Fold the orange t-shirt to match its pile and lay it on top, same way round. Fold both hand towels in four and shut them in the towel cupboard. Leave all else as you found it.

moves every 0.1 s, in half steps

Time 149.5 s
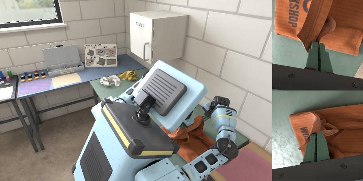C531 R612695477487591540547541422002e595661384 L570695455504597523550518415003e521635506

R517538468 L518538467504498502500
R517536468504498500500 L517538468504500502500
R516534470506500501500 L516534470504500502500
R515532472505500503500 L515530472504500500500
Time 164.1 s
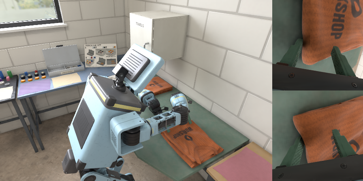C531 R596728504538579452532440427060e563668457 L553728483543578455528441424060e490691576

R507500490
L502500496
R500500500
hold
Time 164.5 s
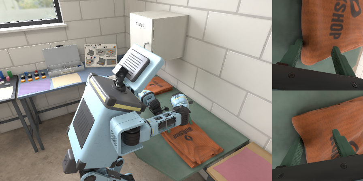C531 R596728503538579452532440427060e564668456 L553728483543578455528441424060e491692575

hold
R499504502509500505497 L501504503507498504497
R498508504516498509500 L501508503515496510495
R501508503519498510500 L501508503518494512500
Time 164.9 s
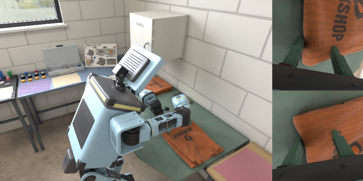C531 R596729504535584458535447423057e565668453 L553730483540583461532447421055e493690573

R500508504519498510496 L499506502519496510500
R498508504519498510500 L498506504518496510500
R498506504519498510497 L500508504518496510495
R498506504519498510500 L500506504519496510500
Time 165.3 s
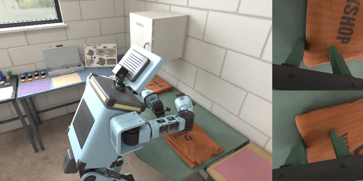C531 R596730505529592472540462417050e569669446 L553731484535590474538462416050e498686568

R498506504519496510497 L498506504519496510497e526474473
R498506504519496510500 L498506504519494510500
R498506504519498510497 L498506504519496510497
R500506504519498510500 L500504504519496510500
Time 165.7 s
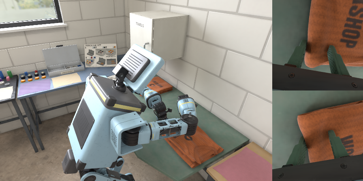C531 R595732506522597486544478413044e571670438 L553732485528595489543477413044e504681562

R500506504518498510500 L498506504518496510500
R499504502511498506500 L499502502511498506500
hold
hold
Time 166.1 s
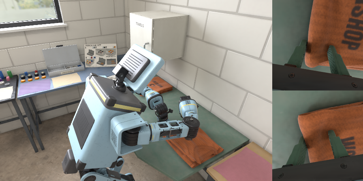C531 R595732506518598493546485413044e572671434 L552733485524597496545485412044e506679557

hold
hold
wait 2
R500504500503500504496 L502504501504498502496
R500506500506500506490 L502506501507498504490
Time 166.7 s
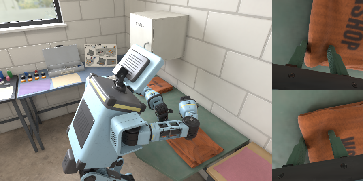C531 R595732506517598493546486412040e572672434 L552733485524597497546486412040e506679557

R500506500508498507500 L500506500509498505500
R500508500509498505495 L499506502509498505496
R500508500507500504500 L501506503507498504500
R499508502503500504494 L501506503505500503493
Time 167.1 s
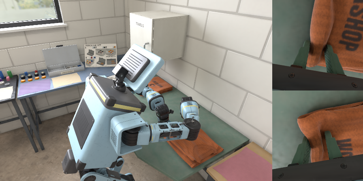C531 R595732506514599498547492412030e573672431 L553733485522598502547491412031e508678554

hold
R499508502502500501494 L500508504502500501494
hold
R499510502502500501493 L499508502502500501494
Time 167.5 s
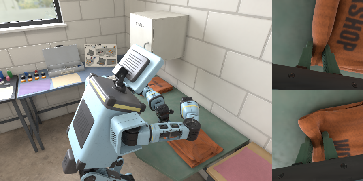C531 R595732506514599499547492412021e573673431 L553733485521598503547492412021e508678553

L499508502504500502500
R500510500504500502493 L501510503504500502493
hold
R500510500501500503493 L500510504501500503495
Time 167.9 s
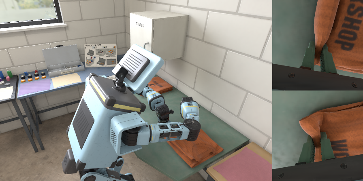C531 R595732506514599501547494412013e573673430 L553733485521598504547493412013e508678553

hold
R500512500501500503495 L501510503504500502495
R500512500502500501495 L501510503504500502495
R500512500502500501495
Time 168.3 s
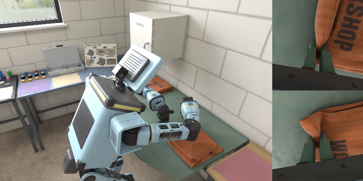C531 R595732507513599501547495412010e573673430 L552733485520598505547494412009e508678552

hold
hold
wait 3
R498498504 L499496506503498504500
R495484509503498504500 L498482508504498505500
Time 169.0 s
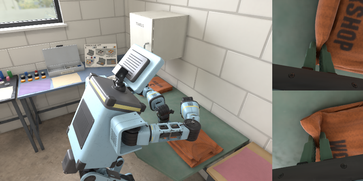C531 R595731507513599501547495412008e573673430 L552732485519598505548495412008e509677552

R495476513505498503500 L498474508504500505500
R495470513505500503500 L496468507503500504500
R493468512504500502500 L497466505503500504500
R493468512504500502500 L496468507503498504500
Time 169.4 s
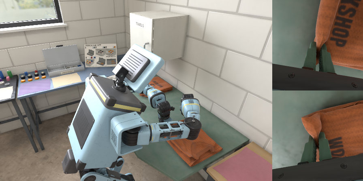C531 R593725510510599505548499412007e573670431 L552725487517598508548499412008e509673552

R490470518502498501500 L493470510
R486472522500496500500 L488472514499496502500
R482472524500494500500 L486474517499496502500
R483472523 L486474517499496502500
